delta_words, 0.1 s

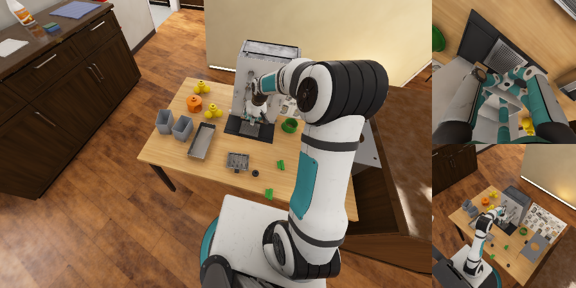R 202 676 587, 6 98 18, -84 -5 54, 20, tips 0 -16 144, 25 -8 146, 10 13 143, -13 17 145, -21 -7 145. Base. Head 16 58. Camera 815, 0 85 53, 100 0 0

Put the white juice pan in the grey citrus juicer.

R down 2 tipaway 0 close 13t500499500i500500501m500500499r500500501l500499500 B500500500
